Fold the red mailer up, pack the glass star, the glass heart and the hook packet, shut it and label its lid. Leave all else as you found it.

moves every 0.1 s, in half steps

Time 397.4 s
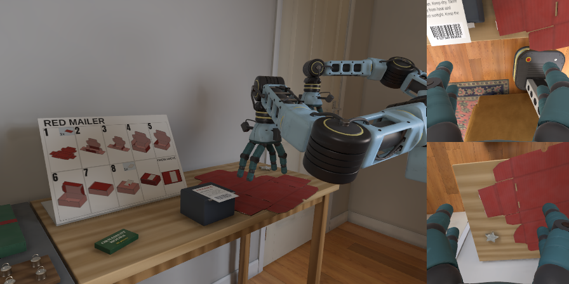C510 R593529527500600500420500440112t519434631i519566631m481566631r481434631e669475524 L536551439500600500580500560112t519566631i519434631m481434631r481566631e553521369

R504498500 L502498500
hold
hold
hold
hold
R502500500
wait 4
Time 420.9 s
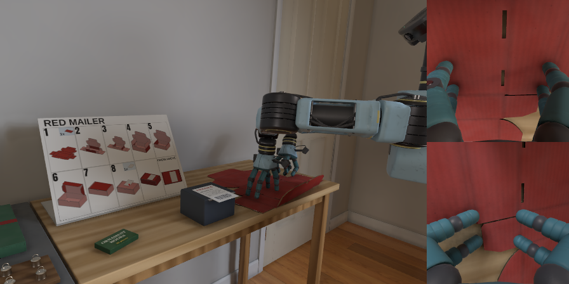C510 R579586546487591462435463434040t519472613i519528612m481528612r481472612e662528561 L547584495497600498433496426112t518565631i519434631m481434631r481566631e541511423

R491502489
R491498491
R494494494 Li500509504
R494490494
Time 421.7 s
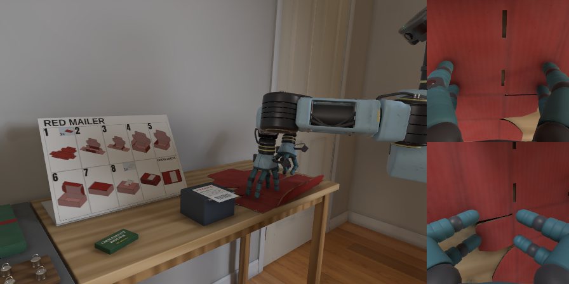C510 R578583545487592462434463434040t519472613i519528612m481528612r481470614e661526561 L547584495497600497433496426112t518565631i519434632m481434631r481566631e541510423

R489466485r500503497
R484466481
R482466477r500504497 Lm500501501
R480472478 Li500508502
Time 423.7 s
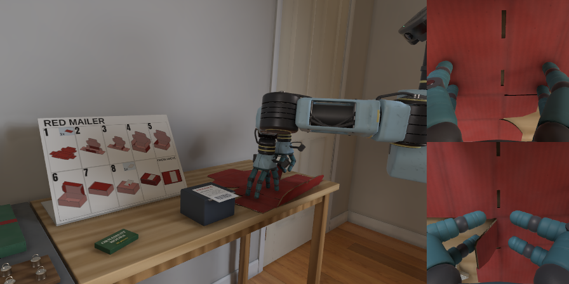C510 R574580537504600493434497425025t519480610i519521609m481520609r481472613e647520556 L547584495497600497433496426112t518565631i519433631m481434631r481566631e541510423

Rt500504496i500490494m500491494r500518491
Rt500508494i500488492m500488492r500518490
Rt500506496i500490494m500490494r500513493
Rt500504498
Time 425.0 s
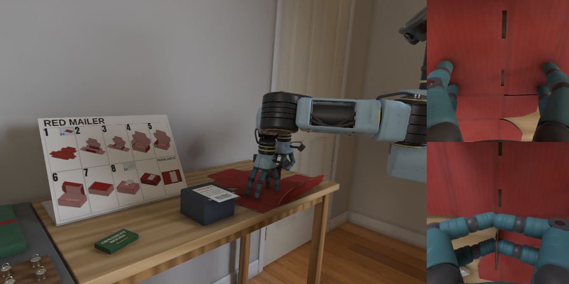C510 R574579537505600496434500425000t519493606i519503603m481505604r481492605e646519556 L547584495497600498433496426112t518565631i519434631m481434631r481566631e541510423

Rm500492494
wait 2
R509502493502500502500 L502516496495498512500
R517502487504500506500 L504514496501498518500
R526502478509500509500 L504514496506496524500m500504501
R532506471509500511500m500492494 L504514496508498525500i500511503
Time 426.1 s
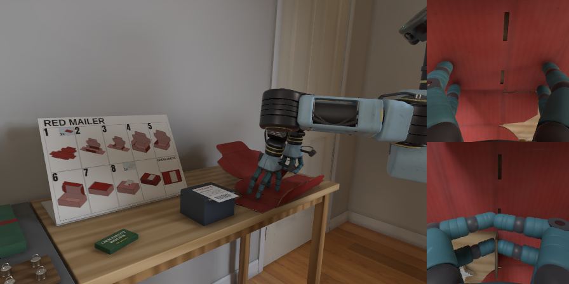C510 R581581531495600504434500425000t519493606i519503603m481505604r481492605e653519559 L548583494484598509435496424112t518565631i519434630m481436632r481566631e540509418

R519538464507500507500 Li500511504
R514542469507500507500
R506540473
R502536480r500510493 Li500511505
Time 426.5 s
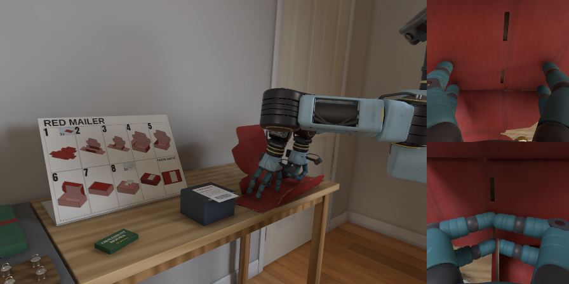C510 R583586526491599508434500425000t519493606i519503603m481505604r481492605e654521559 L548583494482598510435496424112t518565631i519434630m481435631r481566631e540509418

R501532486
R501530492498498500500 Li500512505
R502526496
R502524498m500491493
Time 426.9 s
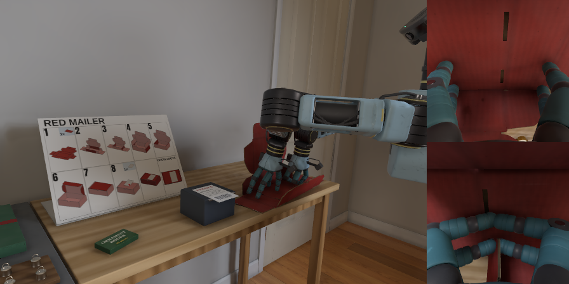C510 R583590525490599509434500425000t519493606i519503602m481505605r481491605e653523558 L548583494482598510435496424112t518565631i519434631m481434631r481566631e540509418

hold
hold
hold
L499486490498500504500t500495500i500511501m500505500r500495500e499482492
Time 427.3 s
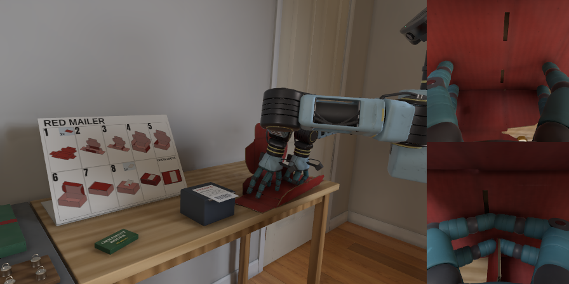C510 R583590524490599508434500425000t518493604i519503602m481505605r481492605e653523558 L548583494482598510435496424112t518565631i519434632m481434631r481566631e540509418

L496458478502500498500t500489500i500513500m500511500r500489500
L478444456506502494500t500496502i500506502m500505502r500495502
L461446437509504489500t500490502i500513502m500516503r500484503
L444462422509504487500t500482502i500526501m500528502r500471502
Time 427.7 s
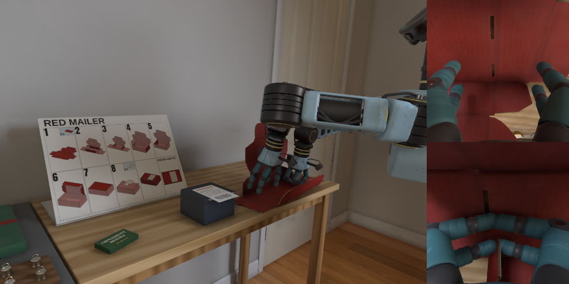C510 R583590524490599508434500425000t518493604i519503602m481505605r481492604e653523559 L546577490485598512434499425099t518558632i519443633m481442632r481559632e539505409

L433472419511504487500t500492498i500506497m500507498r500493498
L426480424511504487500t500497498i500500497m500501497r500499497
L418484432511504487500t500498498i500501498m500502498r500498498
L408492455507504489500t500501499i500496498m500497498r500503498e510506449
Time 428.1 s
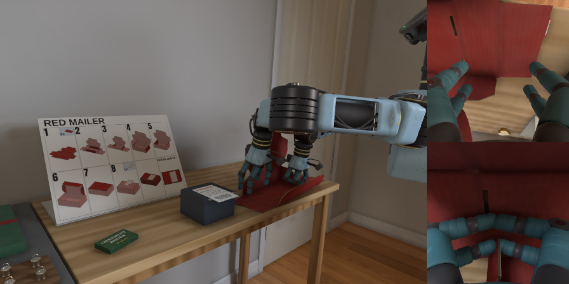C510 R583590524490599508434500425000t518493604i519503602m481505605r481492604e653523559 L534572476494598520433511427077t518547631i519454632m481454632r481546632e540507390

L404500480t500492500i500511500m500510500r500490500e503498488
L419512511t500502500i500496499m500495499r500505499e494498527
L445524537e490508547
L482532546e490514549
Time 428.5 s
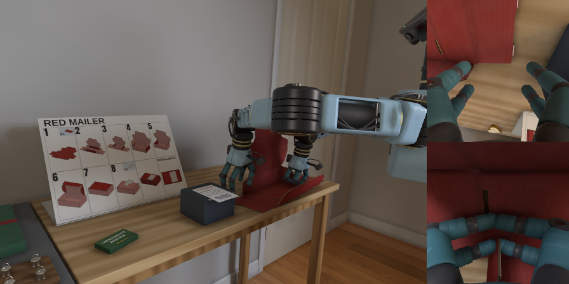C510 R583590524491599508434500425000t518493604i519503602m481505605r481492604e653523559 L521573476497598522432514428074t518546631i519456631m481455631r481545631e540507391

L515538539500498502500e493514537
L543528513t500501500e499504508
L565516489
L581506481
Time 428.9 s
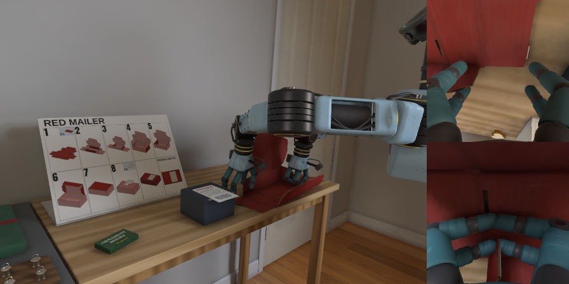C510 R583590524491599508434500425000t518493604i519503602m481505605r481492604e653523559 L525578479496598522433513427079t518548631i519453631m481452631r481548631e539508394

L594502490
L598502518
L590502545
L567502565
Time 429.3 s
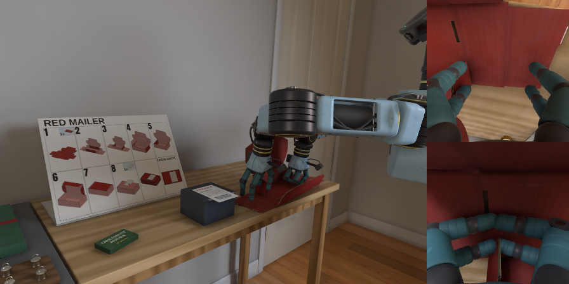C510 R583590524491599508434500425000t518493604i519503602m481505605r481492605e653523559 L540578480496597522433513427079t518548631i519452631m481453631r481548631e539508394

L542500571m500498500
L515500565
L500500550m500497500e500496550
L495500533
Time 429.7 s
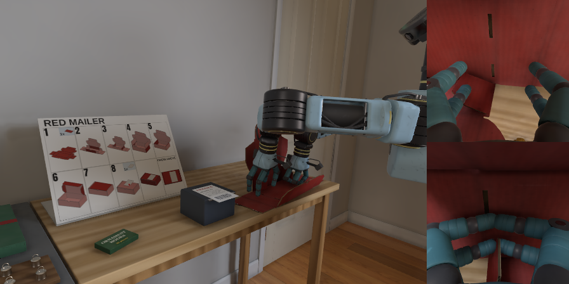C510 R583590524491599508434500425000t518493604i519503602m481505605r481492605e653523558 L545579491496598521433513427079t518548631i519452631m481453631r481548631e538508405

L495494516m500497500
L498466500
L505434482500500498500
L514424445489500489500
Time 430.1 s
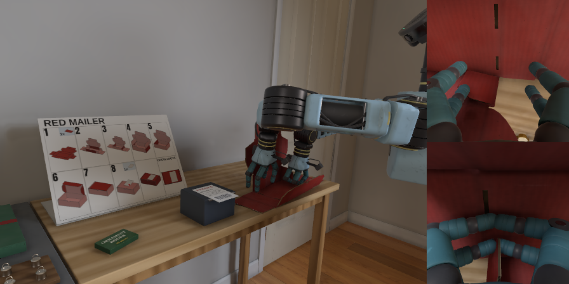C510 R583590524491599508434500425000t518493604i519503602m481505605r481492605e653524559 L544574492496598522433514427079t518548631i519452631m481451631r481548631e539506405

L523434418478500482500
L520460424478500482500m500501500
hold
hold
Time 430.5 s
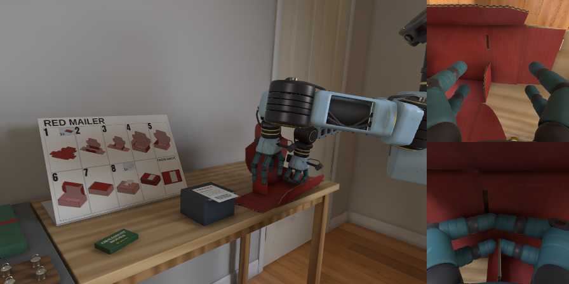C510 R583590524491599508434500425000t518493604i519503602m481505605r481492605e653524559 L548566481504599513434513426079t518548631i519452631m481451631r481548631e539504398

L502500496m500501500
hold
hold
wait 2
L498502502
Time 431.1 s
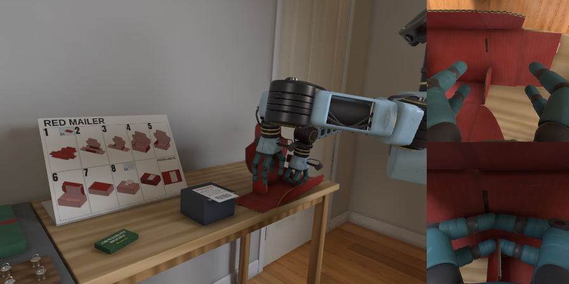C510 R583590524491599508434500425000t518493604i519503602m481505605r481492605e653524559 L548566480505599512434512426079t518548631i519452631m481451631r481548631e539504398

L498504502
hold
hold
hold
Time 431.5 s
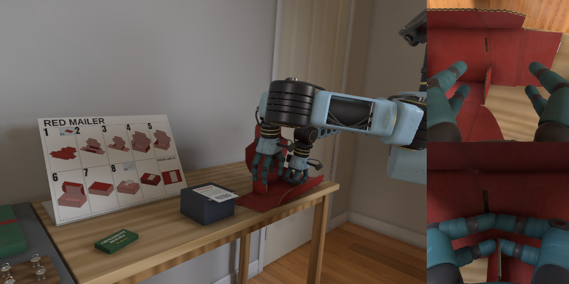C510 R583590524491599508434500425000t518493604i519503602m481505605r481492605e653524559 L548566480505599512434512426079t518548631i519452631m481451631r481548631e539504398

L526488478490510495500i500501500r500499500
L552478454481520489500t500495500i500509500m500508500r500492500
L577476438475528484500t500496500i500505500m500504500r500495500
L587482435472530482500t500496500i500505500m500505500r500495500
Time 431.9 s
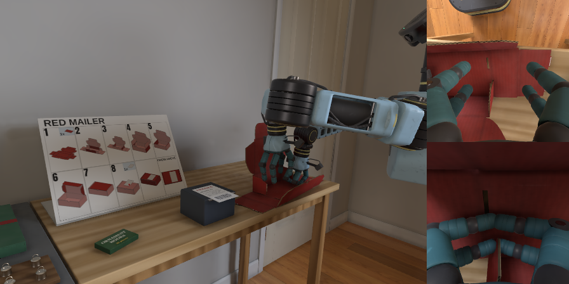C510 R583590524491599508434500425000t518493604i519503602m481505605r481492605e653524559 L556563473511599502427510432071t518544631i519457631m481456631r481543631e539503397

L593494438470532480500t500499500m500501500e499496510
L594508442470532482500t500494500i500511500m500511500r500489500e497498518
L579542454477526486500t500496500i500504500m500504500r500495500e498510526
L558572467483518489500t500496500m500504500r500497500e496522524
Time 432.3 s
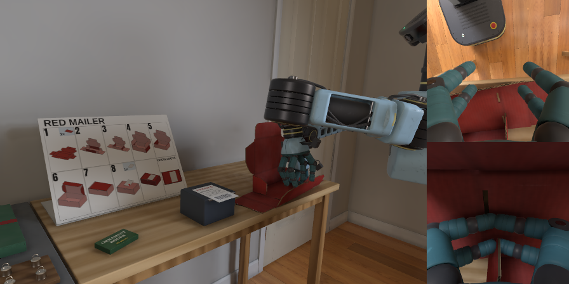C510 R583590524491599508434500425000t518493604i519503602m481505605r481492605e653524559 L570566464519597485418507444060t518540631i519463631m481462631r481537631e539503399

L533584481491512493500t500493499i500509499m500510499r500490499
L513574491498512496500t500498500i500499500m500501500r500501500
L498548496506518502500
L486526501515528507500t500505500i500492500m500493500r500508500
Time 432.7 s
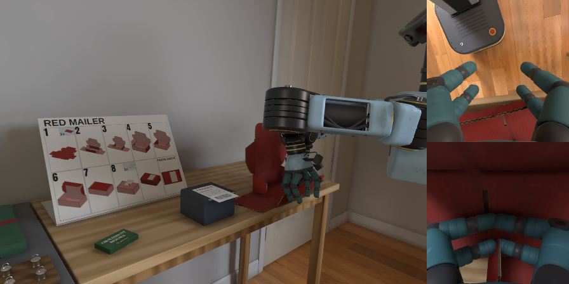C510 R583590524491599508434500425000t518493604i519503602m481505605r481492605e653524559 L573577463519597483413508451057t518537631i519464631m481464631r481536631e539508401

L473508510523544510500i500494500
L459500519527558512500t500505500i500494500m500494500r500506500
L454496530527570514500r500505500
L457494540523576514500r500505500
